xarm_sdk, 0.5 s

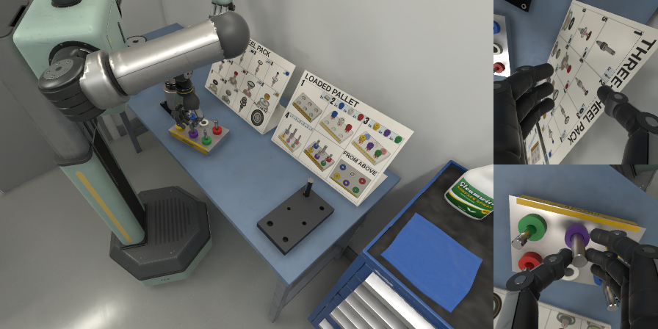R 286 29 901, 0 0 -100, -89 47 1, 12, tips 0 -12 145, 23 25 146, 0 18 145, -23 25 146. L 475 311 1125, -1 -1 -100, 63 78 -1, 50, tips 0 34 145, 23 -33 146, 0 -33 146, -23 -33 147. Base. Camera 328 -810 1667, 13 61 -78, 98 -20 0
right.set_servo_cartesian([285.6, 28.9, 900.8, 179.7, 0.0, -117.7])
right.set_gripper_position(78)
right.move_thumb(0.0, -11.8, 145.0)
right.move_index(23.0, 24.7, 146.4)
right.move_middle(0.0, 17.5, 145.0)
right.move_ring(-23.0, 24.6, 146.4)
left.set_servo_cartesian([474.6, 311.4, 1125.3, -179.4, -0.1, 140.8])
left.set_gripper_position(337)
left.move_thumb(0.0, 34.4, 144.8)
left.move_index(23.0, -32.9, 146.4)
left.move_middle(0.0, -33.3, 146.2)
left.move_ring(-23.0, -32.6, 146.5)
base.move(0.0, 0.0, 0.0)

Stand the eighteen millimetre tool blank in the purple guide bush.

right.set_servo_cartesian([285.7, 28.5, 899.3, 179.8, -0.1, -117.8])
right.set_gripper_position(287)
right.move_thumb(0.0, -30.9, 144.1)
right.move_index(23.0, 25.2, 146.2)
right.move_middle(0.0, 28.5, 145.7)
right.move_ring(-23.0, 25.1, 146.1)
left.set_servo_cartesian([475.0, 311.4, 1125.3, -179.4, -0.1, 140.8])
left.set_gripper_position(333)
left.move_thumb(0.0, 34.1, 144.8)
left.move_index(23.0, -32.1, 146.1)
left.move_middle(0.0, -33.5, 146.1)
left.move_ring(-23.0, -32.3, 146.5)
base.move(-0.2, -0.1, 0.0)
